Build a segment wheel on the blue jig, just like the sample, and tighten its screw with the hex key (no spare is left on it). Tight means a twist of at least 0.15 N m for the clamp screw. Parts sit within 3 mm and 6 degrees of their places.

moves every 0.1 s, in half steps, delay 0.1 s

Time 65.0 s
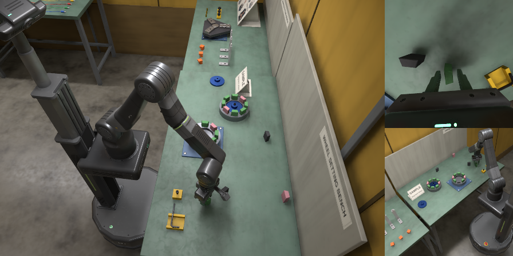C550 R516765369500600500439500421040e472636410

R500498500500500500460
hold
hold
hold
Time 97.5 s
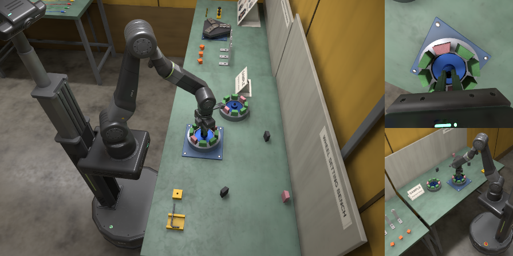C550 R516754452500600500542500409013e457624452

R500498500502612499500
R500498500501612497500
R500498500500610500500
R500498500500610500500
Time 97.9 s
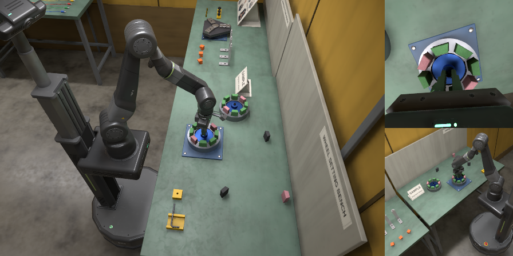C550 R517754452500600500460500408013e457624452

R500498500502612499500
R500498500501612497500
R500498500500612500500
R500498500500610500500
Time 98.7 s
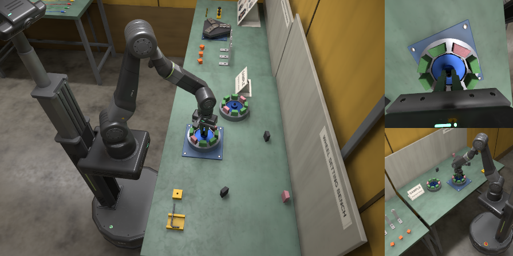C550 R516754452500600500413500549013e457624452

R500498500502604499500
R500498500501566497500
hold
hold
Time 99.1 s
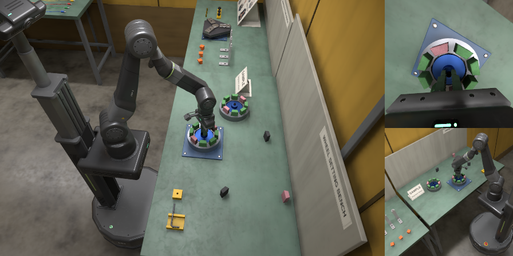C550 R516754452500600500456500590013e457624452

hold
R500498500500500500508
hold
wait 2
R500498500
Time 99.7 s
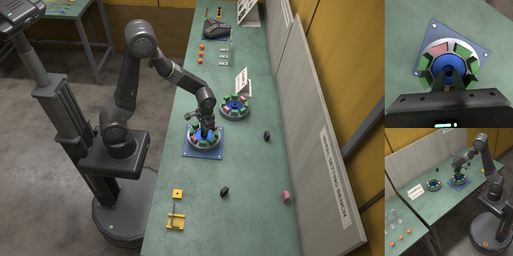C550 R517754452500600500457500590021e457624452

hold
R497500499500474500500
R497500499500430500500
R497498499500400500500
R499498498500390500500
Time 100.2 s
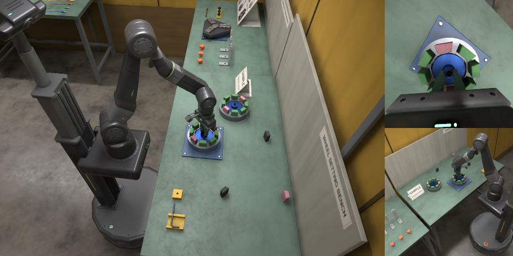C550 R517754452500600500436500577021e458624452

R499498498500388500500
R498500501500388500500
R498500501500388500500
R497498499500390500500
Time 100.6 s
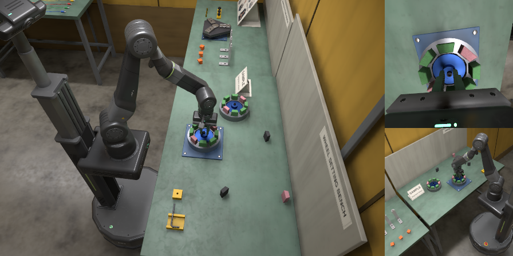C550 R517754452500600500400500504021e457624452

R499498498500390500500
R499498498500388500500
R497500499500388500500
R497500499500390500500
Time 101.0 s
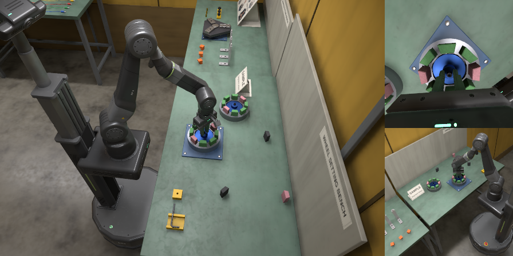C550 R517754452500600500430500429021e457624452

R498498501500390500500
R500498500500388500500
R499498498500388500500
R497500499500390500500
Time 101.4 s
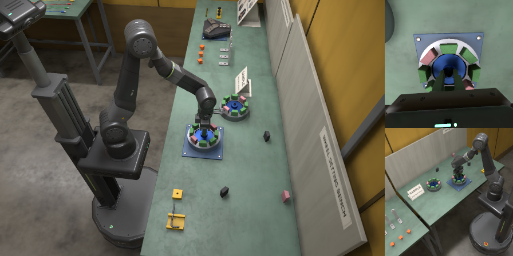C550 R517754452500600500506500400021e457624452

R498500501499390498500
R498500501499388498500
R497498499500388500500
R499498498500390500500
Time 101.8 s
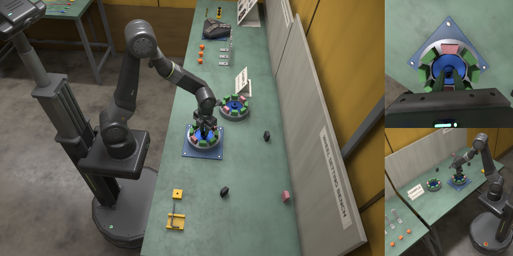C550 R517754452501600500578500438021e457624452

R499498498500390500500
R497500499500388500500
R497500499500388500500
R497498499499388498500
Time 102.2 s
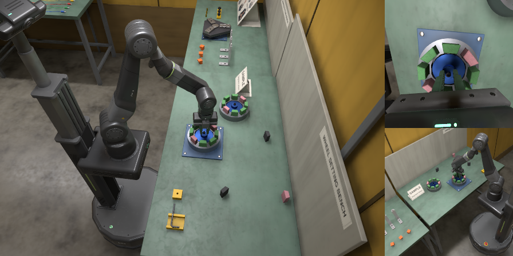C550 R517754452500600501599500516021e458624452

R500498500499390498500
R500498500500390500500
R499500498500388500500
R497500499500388500500
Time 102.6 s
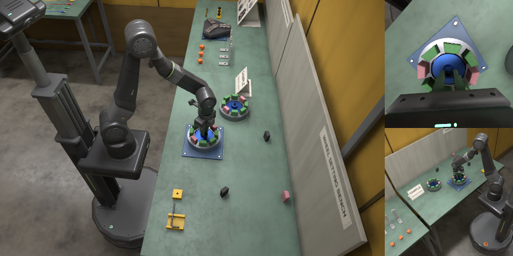C550 R517754452500600500563500578021e458624452

R497498499500414500500
R497498499500458500500
hold
hold
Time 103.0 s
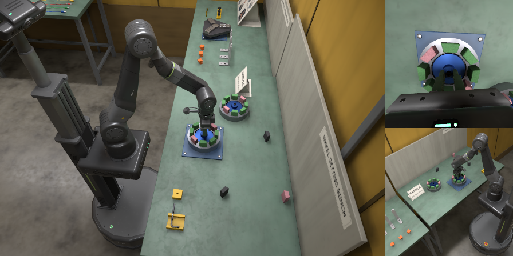C550 R517754452500600500497500600021e457624452

R500500500500502500489
hold
hold
R497498499
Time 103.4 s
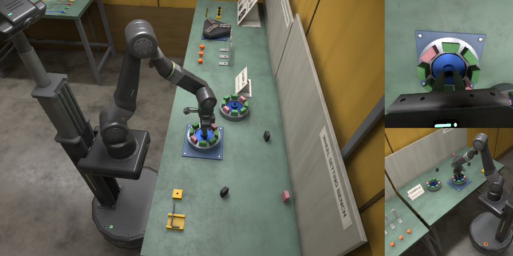C550 R517754452500600500497500600021e458624452

hold
hold
R497498499500524500500
R497498499500568500500
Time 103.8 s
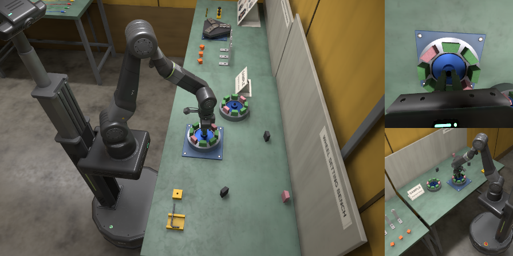C550 R517754452500600500499500600013e458624452

R498498501502600499500
R498498501502610499500
R498498501500612500500
R498498501500612500500
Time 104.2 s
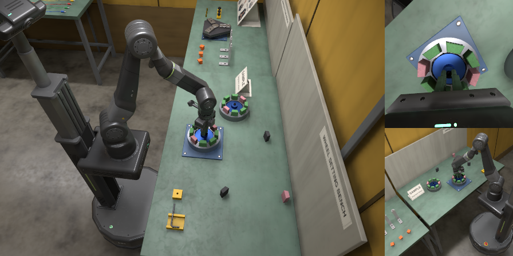C550 R517754451500600500566500575013e458624452

R499498503500610500500
R499498503500610500500
R499498503502612499500
R501498502502612499500
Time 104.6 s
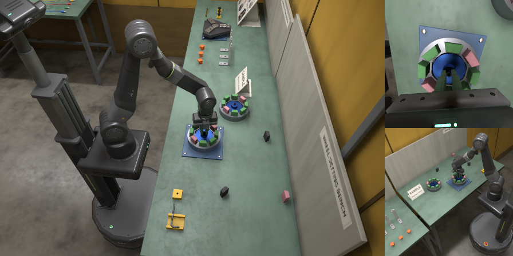C550 R516754451500600500600500501013e458624452

R501498502502610499500
R501498502500610500500
R501498502500612500500
R501498502502612499500
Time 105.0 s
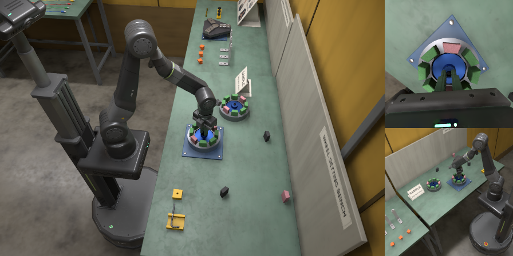C550 R516754452500600500568500426012e458624452

R503498501501610497500
R503496501502610499500
R503496501502612499500
R503496501500612500500
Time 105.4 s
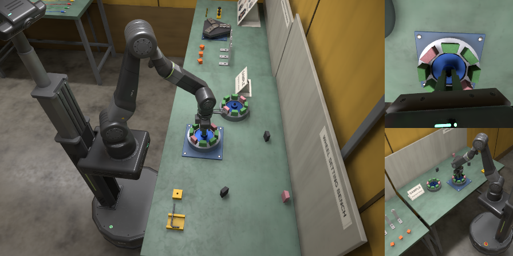C550 R516754452500600500491500400012e457624452

R502496499499610498500
R502496499499610498500
R502496499501612497500
R502496499502612499500
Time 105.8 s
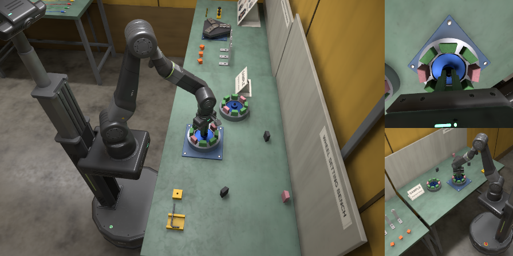C550 R516754452500600500420500440012e458624452

R502496499502610499500
R502496499499610498500
R502496499499612498500
R500496500500612500500
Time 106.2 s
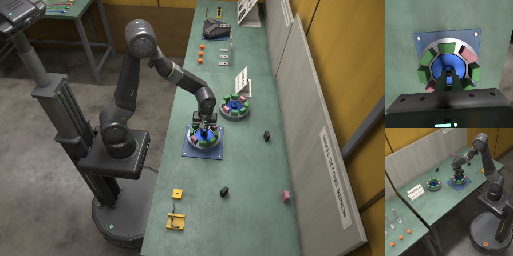C550 R517754452500600500402500520012e458624452

R500496500500612500500
R500496500499610498500
R500496500501586497500
R500496500501542497500
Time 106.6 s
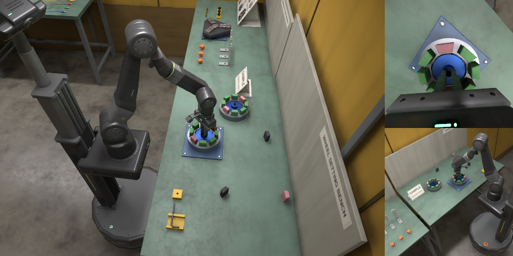C550 R517754452500600500447500585012e458624452

hold
R500496500500500500500
hold
hold
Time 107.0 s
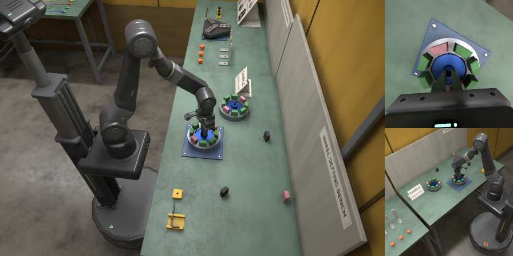C550 R517754452500600500457500590012e458624452

R500496500500498500508
hold
hold
hold
R497500499500476500500
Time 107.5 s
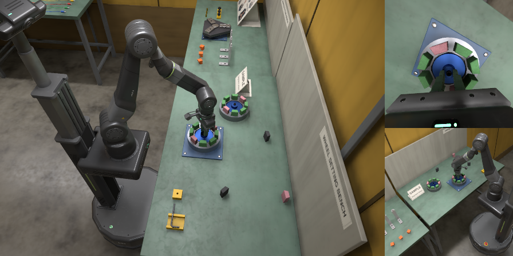C550 R517754452500600500456500590020e458624452

R497500499500430500500
R497500499500400500500
R497500499500390500500
R499498498500388500500
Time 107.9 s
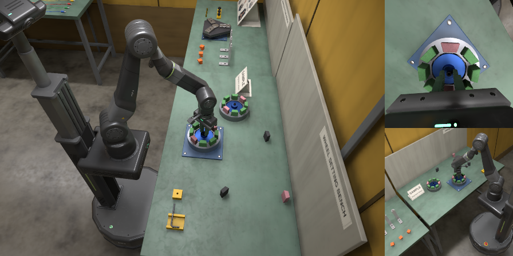C550 R517754452500600500422500562020e458624452

R499498498500388500500
R499498498502390499500
R497500499500390500500
R498500501500388500500
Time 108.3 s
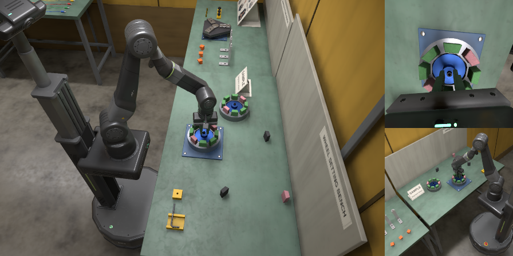C550 R517754452500600500401500484020e457624452

R498498501500388500500
R499498498500390500500
R497498499500390500500
R498500501500388500500
